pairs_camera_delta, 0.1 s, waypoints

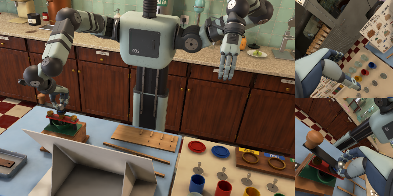R -354 30 1044, -6 85 52, 52 -41 75, 17, tips 8 25 104, 22 52 105, 5 56 106, -8 36 46. L 242 -89 832, -6 86 51, 25 -48 84, 81, tips 13 10 103, 18 -89 104, 3 -89 105, -11 -90 102. Base. Camera 776, 6 -86 -51

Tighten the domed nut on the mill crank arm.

R: position x=+1 y=+0 z=-1 rotation rx=-0.3 ry=-0.2 rz=-0.4 grip=-14 thumb thumb_x=+3 thumb_y=+4 thumb_z=-1 index index_x=-1 index_y=-2 index_z=+0 middle middle_x=+0 middle_y=-3 middle_z=-1 ring ring_x=+0 ring_y=+0 ring_z=+0 | L: position x=+1 y=+1 z=-1 | base forward=-1 left=-1 turn_left=+0.0
